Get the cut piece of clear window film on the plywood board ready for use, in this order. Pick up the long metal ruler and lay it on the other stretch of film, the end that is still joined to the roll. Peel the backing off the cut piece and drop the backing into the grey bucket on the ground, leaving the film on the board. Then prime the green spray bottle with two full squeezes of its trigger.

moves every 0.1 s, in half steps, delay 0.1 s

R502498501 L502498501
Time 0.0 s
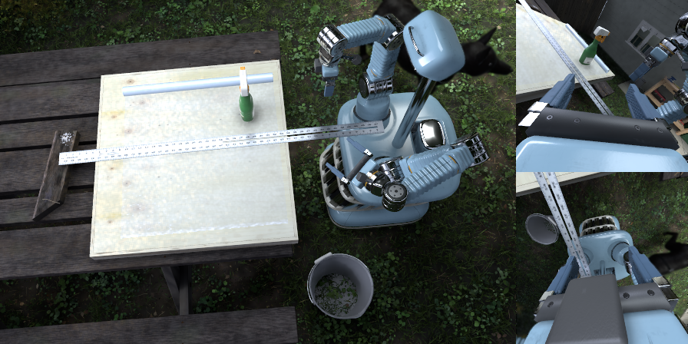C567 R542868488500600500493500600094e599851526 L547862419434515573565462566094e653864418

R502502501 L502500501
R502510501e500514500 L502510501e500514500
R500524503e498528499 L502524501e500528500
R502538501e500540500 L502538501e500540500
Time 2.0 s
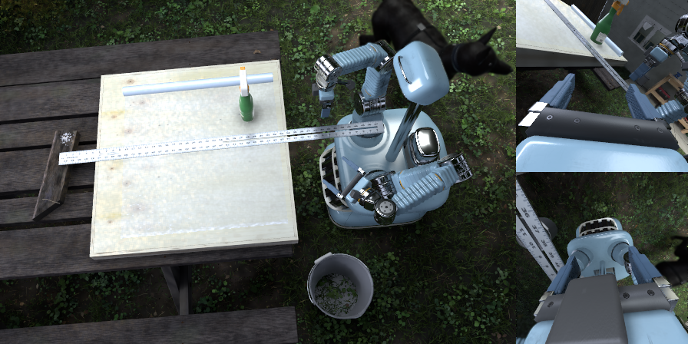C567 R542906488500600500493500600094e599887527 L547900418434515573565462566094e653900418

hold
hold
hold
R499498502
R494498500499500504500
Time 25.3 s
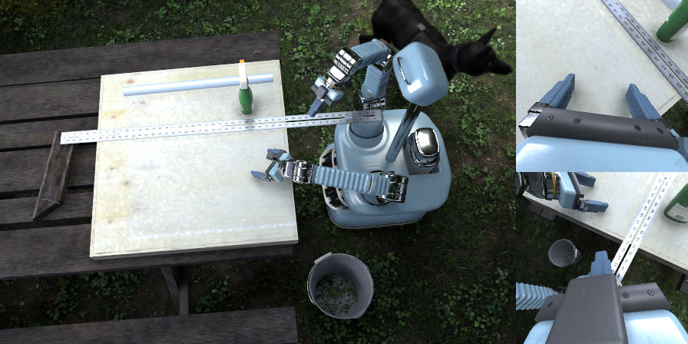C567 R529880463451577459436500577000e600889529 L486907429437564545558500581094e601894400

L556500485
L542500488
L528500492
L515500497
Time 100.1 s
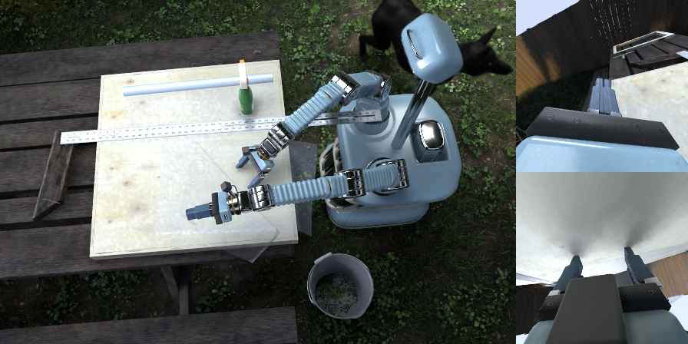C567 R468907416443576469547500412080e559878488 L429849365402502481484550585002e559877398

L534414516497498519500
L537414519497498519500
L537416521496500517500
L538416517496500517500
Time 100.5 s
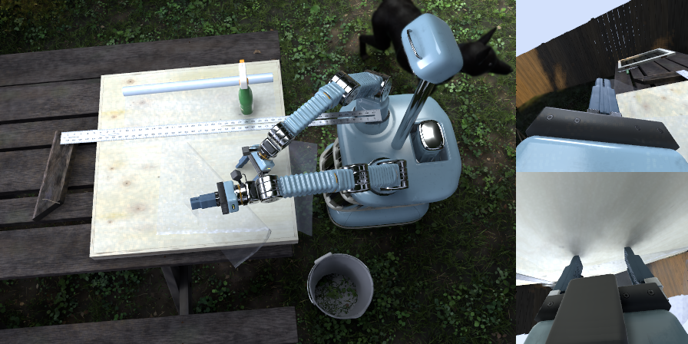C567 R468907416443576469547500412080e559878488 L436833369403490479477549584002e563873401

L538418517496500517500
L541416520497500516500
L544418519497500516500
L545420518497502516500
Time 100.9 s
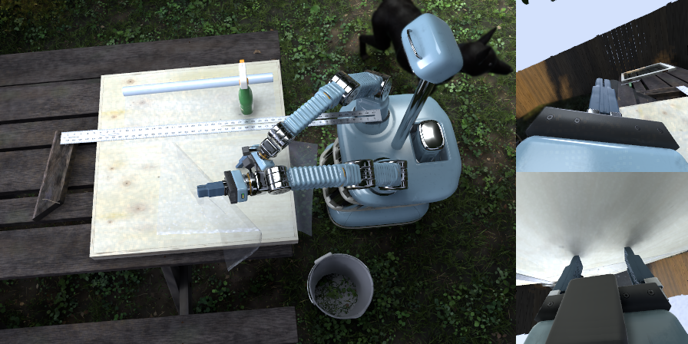C567 R468907416443576469547500412079e559878488 L444816372404478480472549583002e566870403

L548424518497500516500
L551426517497500516500
L557428520497500513500
L558430518497500513500
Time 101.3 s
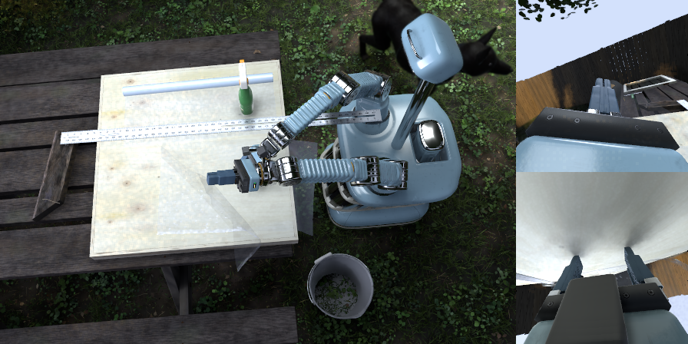C567 R468907416443576469547500412079e559878488 L454801375407468481467547582002e571867404

L560432520497498513500
L561432518497498513500
L562432517498500511500
L562434517498500511500e521490500
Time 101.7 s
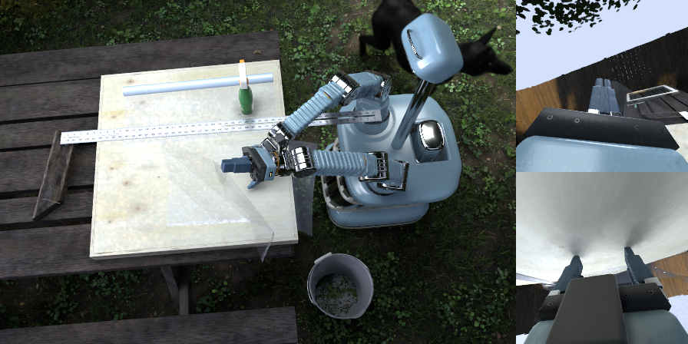C567 R468907416443576469547500412080e559878488 L464790378410461481463546581002e576864406

L558438518498500511500e517492502
L554442517498498511500e513494503
L538456514498500509500e506496505
L526470509e502498504
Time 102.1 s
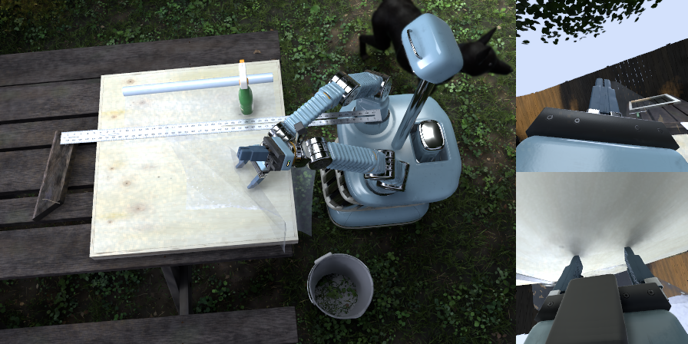C567 R468907416443576469547500412080e559878488 L477777381414453481459544580002e580862407

Le499498502
L506492502
hold
hold
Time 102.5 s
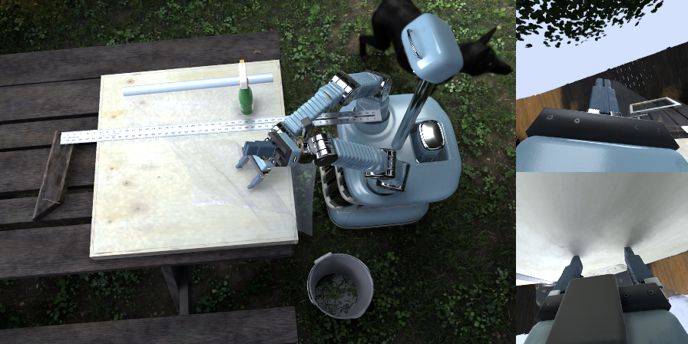C567 R468907416443576469547500412079e559878488 L479774382414452482458544580002e580862407

hold
hold
L502498504
hold
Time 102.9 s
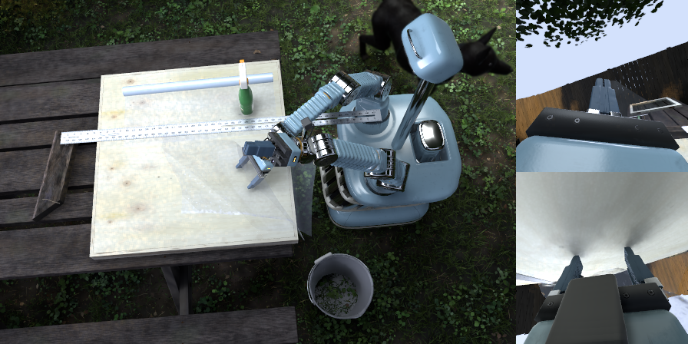C567 R468907416443576469547500412079e559878488 L479774382414452482458544580002e580862407

L503498505
hold
hold
hold
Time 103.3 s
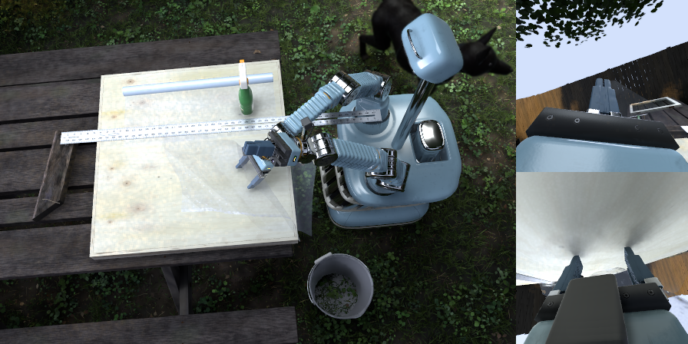C567 R468907416443576469547500412079e559878488 L479775382414452482458544580002e581862407

hold
hold
hold
hold
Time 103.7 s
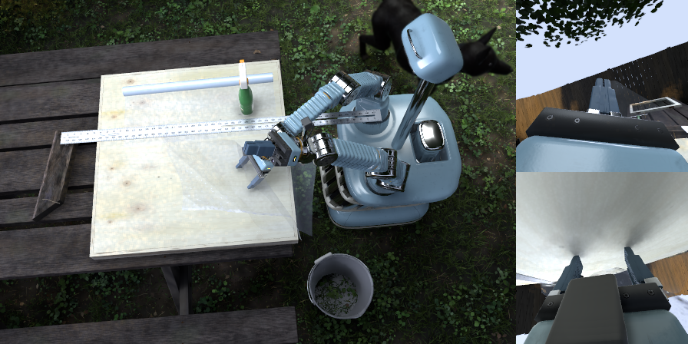C567 R468907416443576469547500412079e559878488 L479775382414452482458544580002e581862407

hold
hold
hold
hold
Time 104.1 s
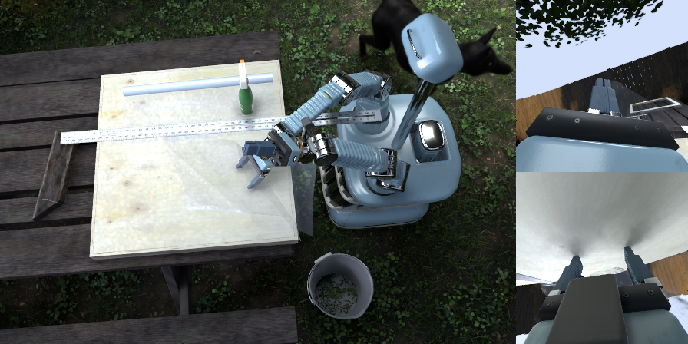C567 R468907416443576469547500412079e559878488 L479775382414452482458544580002e581862407

hold
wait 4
L510490503499498502500
L521482503499498504500
L540470506498498506500
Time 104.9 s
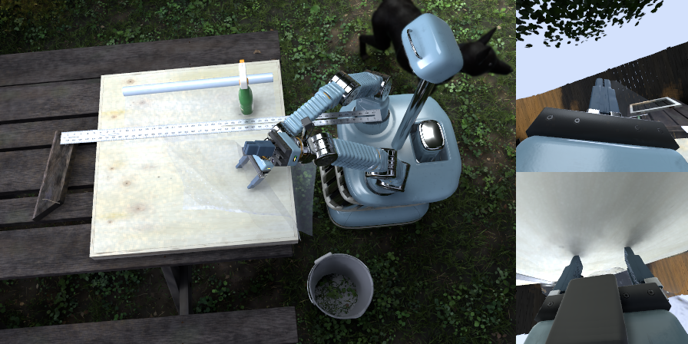C567 R468907416443576469547500412079e559878488 L479774382414452481458544579002e581861407

L553460506496498507500
L562454508493498508500
L566450506492496509500
L567452508492498509500
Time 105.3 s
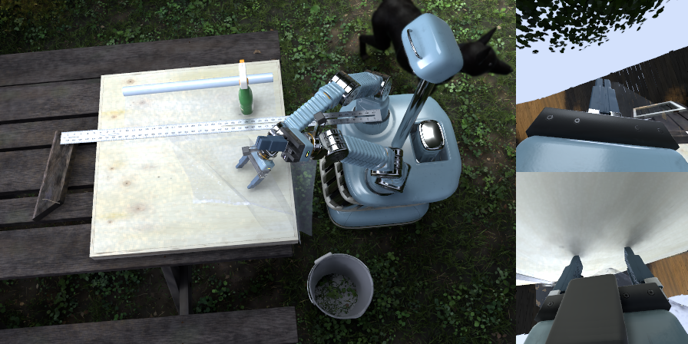C567 R468907416443576469547500412079e559878488 L489767383417447481455544578002e586860407

L567452508494498510500
L569452506494498510500
L569452506494496510500
L569456506494496510500
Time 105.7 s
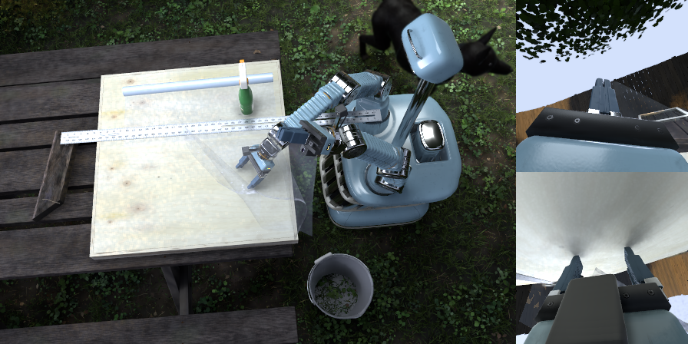C567 R468907416443576469547500412079e559878488 L504757383422440483450544574002e592859406

L570458508494496510500
L573460505494498510500
L571462506493498508500
L573464505493496508500
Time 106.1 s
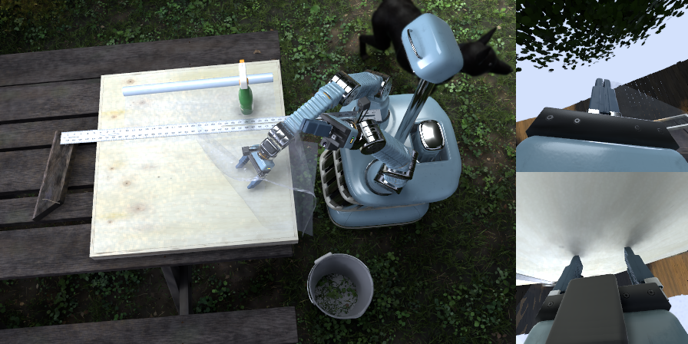C567 R468907416443576469547500412079e559878488 L516750384426435483446544571002e596858406

L573466507493496508500
L574466506494496510500
L574466506494498510500
L571468506495498509500
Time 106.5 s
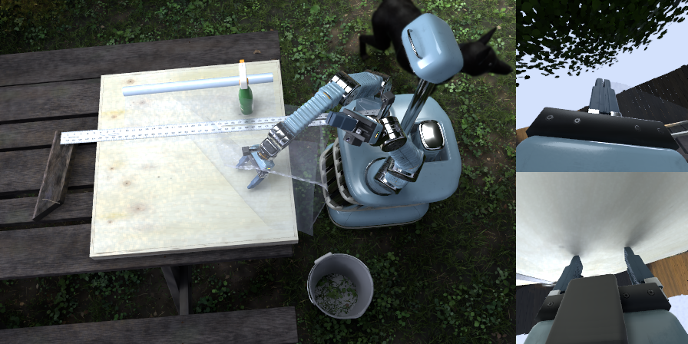C567 R468907416443576469547500412079e559878488 L533743385430430484441544568002e601858405

L567470505495496509500
L551476505
L534484503496498505500
L517490504
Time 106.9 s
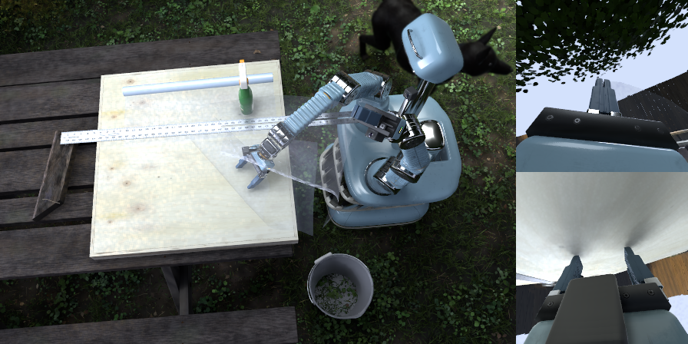C567 R468907416443576469547500412079e559878488 L544738385434426485437543565002e603858405

hold
hold
hold
hold
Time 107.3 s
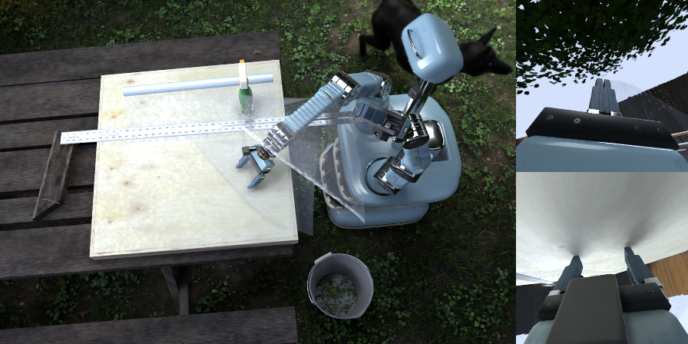C567 R468907416443576469547500412079e559878488 L546738385435426486437543565002e603858405

hold
hold
hold
hold
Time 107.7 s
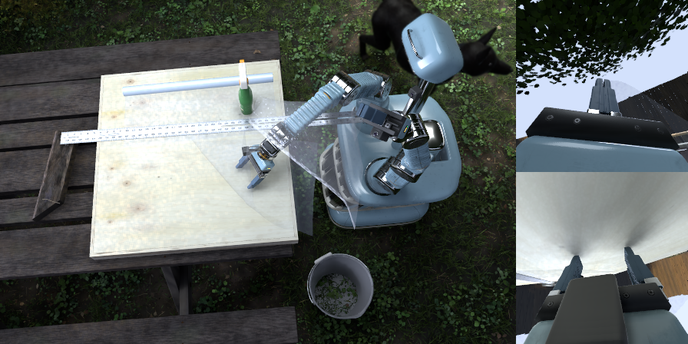C567 R468907416443576469547500412079e559878488 L546738385435426486437543565002e603858405

hold
hold
hold
hold
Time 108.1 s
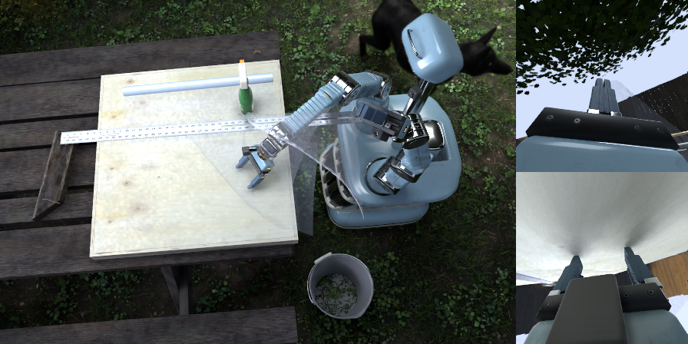C567 R468907416443576469547500412079e559878488 L546738385435426486437543565002e603858405

hold
hold
hold
hold
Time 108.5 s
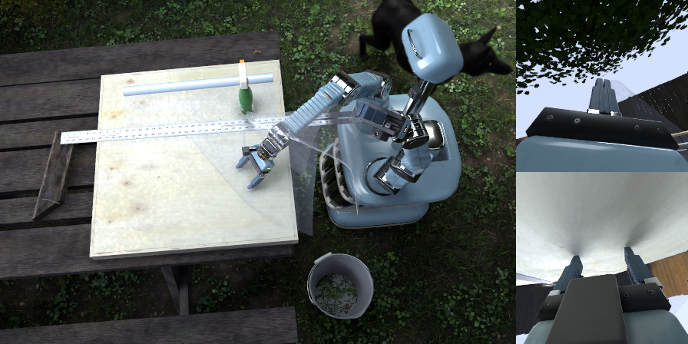C567 R468907416443576469547500412079e559878488 L546738385435426486437543565002e603858405

hold
hold
hold
hold
